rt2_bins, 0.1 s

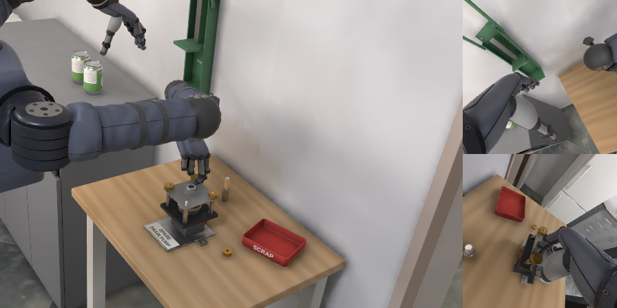R 540 -96 134, 0 0 -100, -16 -99 0, 23, tips 15 27 125, 24 65 126, 7 65 126, -10 40 66, -21 39 60. L 478 181 403, 0 0 -100, -100 0 0, 96, tips 15 12 123, 21 -106 124, 4 -106 125, -13 -107 122, -28 -104 102. Camera -302 -1082 958, 61 62 -50, 76 -64 12

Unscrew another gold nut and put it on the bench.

0 128 128 128 128 128 139 207 128 128 128 128 129 127 128 130 128 128 128 128 128 128 128 128 128 128 128 128 128 0 128 128 128 128 128 128 128 128 128 128 128 128 128 128 128
